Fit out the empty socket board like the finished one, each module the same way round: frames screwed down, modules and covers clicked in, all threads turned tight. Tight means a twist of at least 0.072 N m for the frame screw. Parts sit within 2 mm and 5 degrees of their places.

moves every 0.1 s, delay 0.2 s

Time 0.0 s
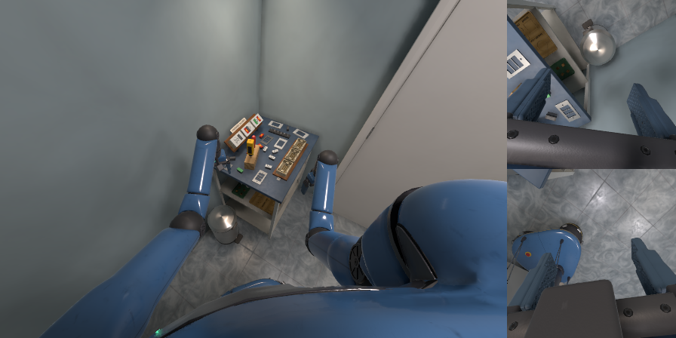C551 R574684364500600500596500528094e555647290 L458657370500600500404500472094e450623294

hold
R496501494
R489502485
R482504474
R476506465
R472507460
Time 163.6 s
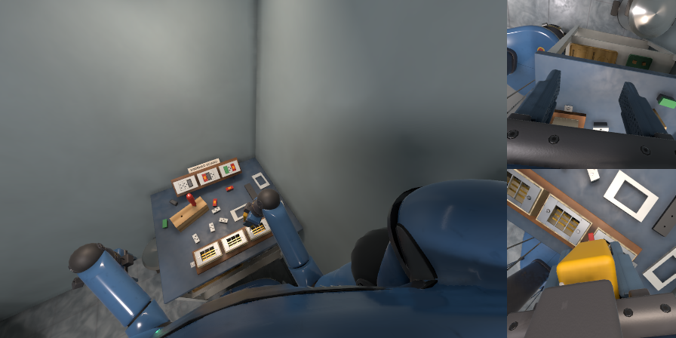C551 R493680324469594511533500594046e549654254 L381691277500600500456500590072e441654229

R500510500
R500512500
R499513500
hold
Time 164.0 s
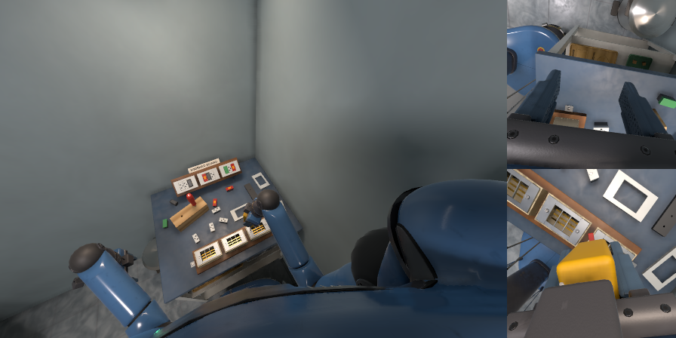C551 R493680325470595512533498594046e549654255 L381691277500600500456500590072e441654230

hold
hold
hold
R500513500
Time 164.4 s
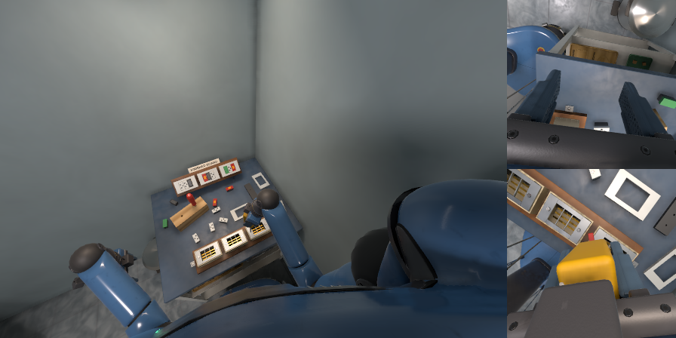C551 R493680325469594511533500594046e549654255 L381691277500600500456500590072e441654230

hold
hold
hold
hold
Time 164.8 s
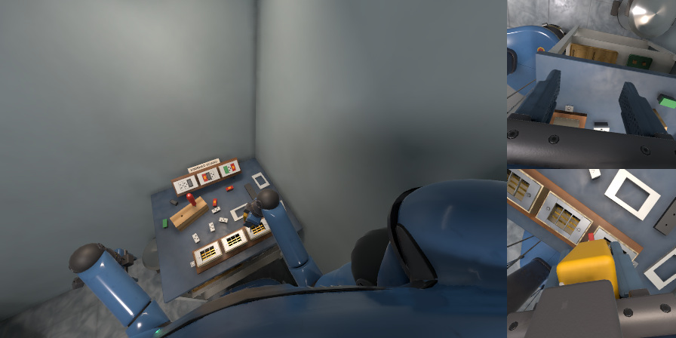C551 R493680325469594511533500594046e549654255 L381691277500600500456500590072e441654230

hold
R498512502
hold
hold
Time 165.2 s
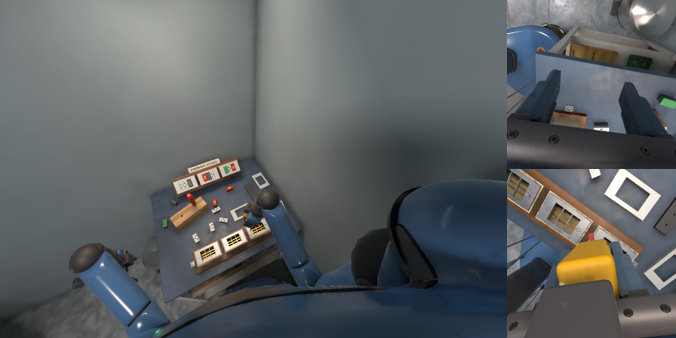C551 R493680325469594511533500594046e549654254 L381691277500600500456500590072e441654230

R498512500
hold
hold
R500512500
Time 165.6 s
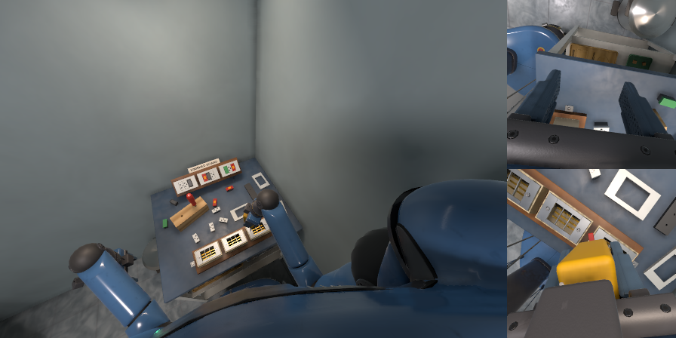C551 R493680325469595510533500594046e549654255 L381691277500600500456500590072e441654230

hold
hold
hold
hold
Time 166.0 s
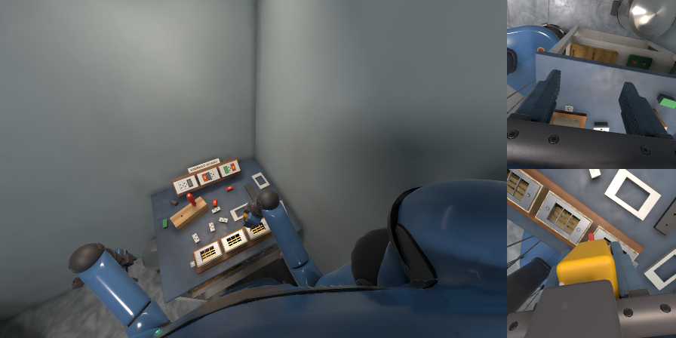C551 R493681325469594511533500594046e549654254 L381691277500600500456500590072e441654230

hold
R500512501
hold
hold
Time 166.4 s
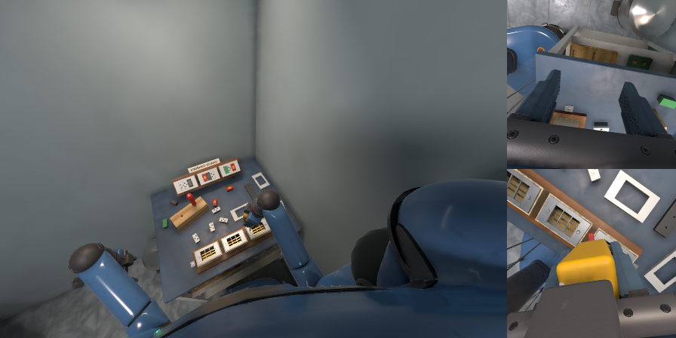C551 R493681325468594512533499594046e550654254 L381691277500600500456500590072e441654230

hold
hold
hold
hold
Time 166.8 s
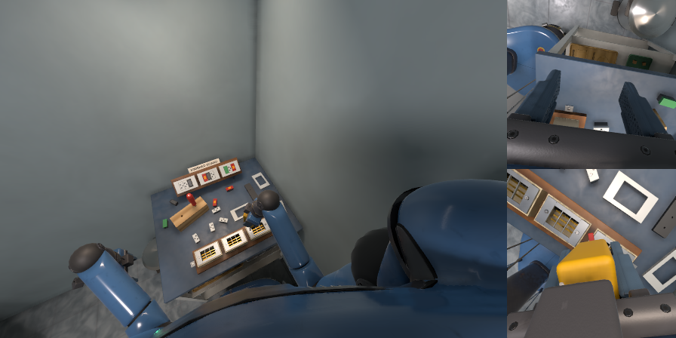C551 R493681325469594512533498594046e549654254 L381691277500600500456500590072e441654230

hold
hold
hold
hold
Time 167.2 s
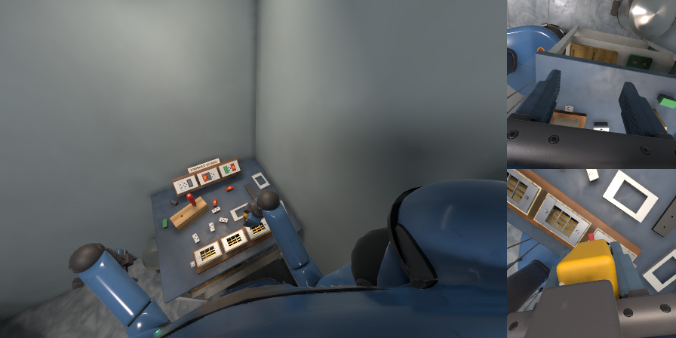C551 R493681325469594512533499594046e549654254 L381691277500600500456500590072e441654230

hold
hold
hold
hold
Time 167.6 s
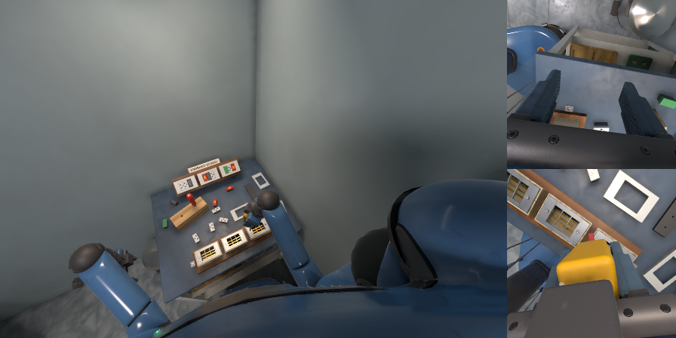C551 R493681325469594512533499594046e549654254 L381691277500600500456500590072e441654230

hold
hold
hold
hold
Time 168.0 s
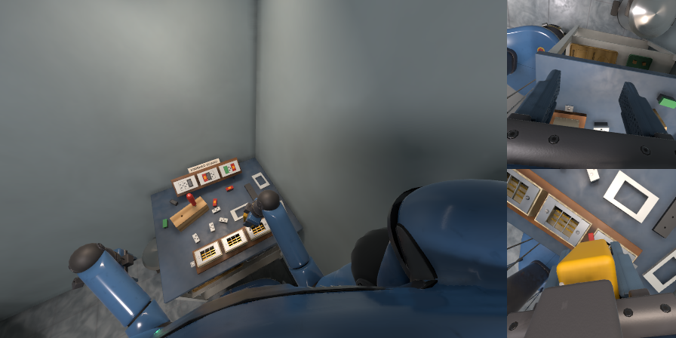C551 R493681325469594512533499594046e549654254 L381691277500600500456500590072e441654230

hold
hold
hold
hold
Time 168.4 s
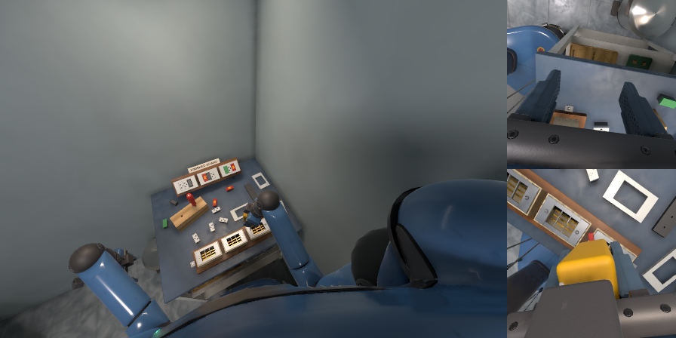C551 R493681325469594512533499594046e549654254 L381691277500600500456500590072e441654230

hold
hold
hold
hold
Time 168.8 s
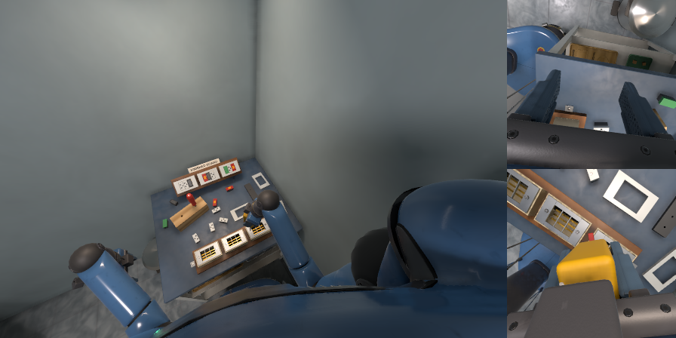C551 R493681325469594512533499594046e549654254 L381691277500600500456500590072e441654230

hold
hold
hold
hold
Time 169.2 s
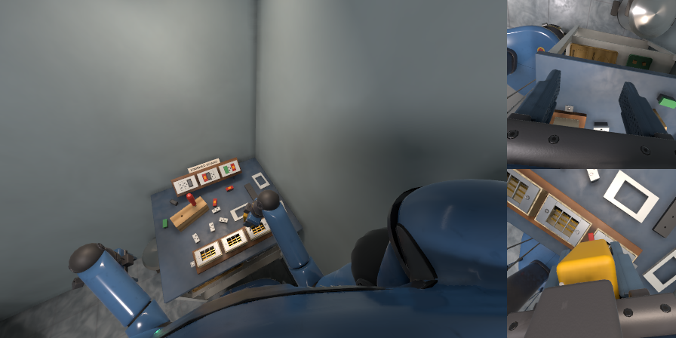C551 R493681325469594512533499594046e549654254 L381691277500600500456500590072e441654230

hold
hold
hold
hold
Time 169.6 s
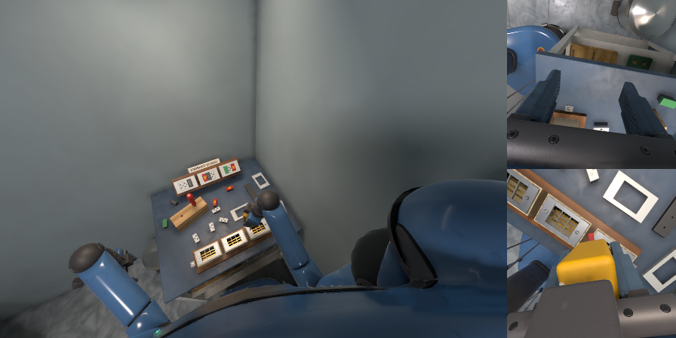C551 R493681325469594512533499594046e549654254 L381691277500600500456500590072e441654230

hold
hold
hold
hold
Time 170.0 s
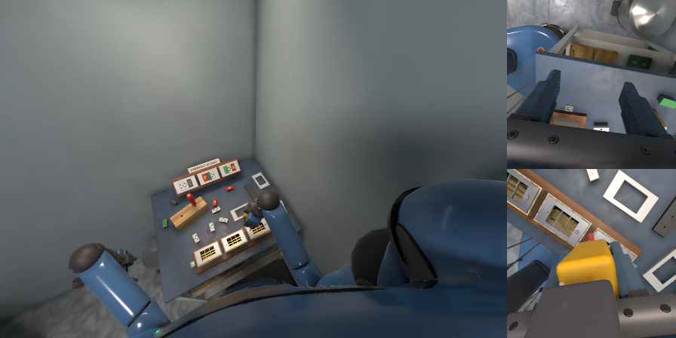C551 R493681325469594512533499594046e549654254 L381691277500600500456500590072e441654230

hold
hold
hold
hold
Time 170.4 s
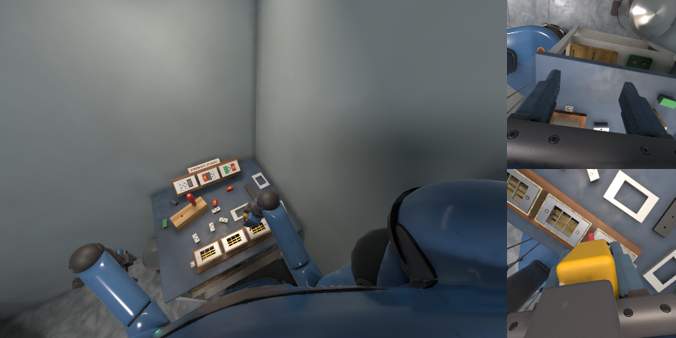C551 R493681325469594512533499594046e549654254 L381691277500600500456500590072e441654230

hold
hold
hold
hold
